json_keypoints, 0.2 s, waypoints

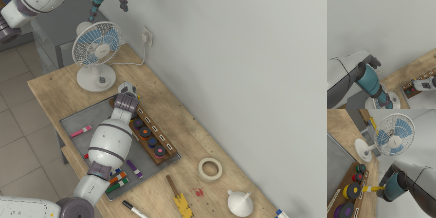R 872 -48 172, 58 1 -81, 22 96 17, 2, tips 23 42 153, 24 74 155, 9 56 79. L 817 92 581, 0 0 -100, -100 0 0, 119, tips 21 14 152, 30 -130 154, 6 -130 154. Base. Camera 283 -814 1371, 44 43 -79, 79 -60 12
{"right": {"points": [801.5, -49.6, 269.4, 869.1, -59.0, 170.0, 874.0, -37.6, 173.8], "thumb": [23.1, 42.3, 153.3], "index": [23.9, 74.0, 154.8], "middle": [8.9, 56.0, 79.4]}, "left": {"points": [817.2, 91.9, 700.6, 747.2, 91.8, 580.9, 886.2, 91.7, 580.3], "thumb": [21.4, 13.5, 151.9], "index": [29.9, -129.6, 153.6], "middle": [5.8, -130.1, 154.5]}, "base": [0.0, 0.0, 0.000]}

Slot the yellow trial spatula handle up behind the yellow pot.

{"right": {"points": [810.6, -51.5, 247.2, 891.8, -59.0, 158.6, 892.9, -39.1, 160.2], "thumb": [24.0, 50.0, 151.3], "index": [25.0, 66.4, 152.4], "middle": [8.8, 55.7, 80.0]}, "left": {"points": [817.2, 92.0, 700.9, 747.1, 91.8, 581.2, 886.1, 91.6, 580.6]}}
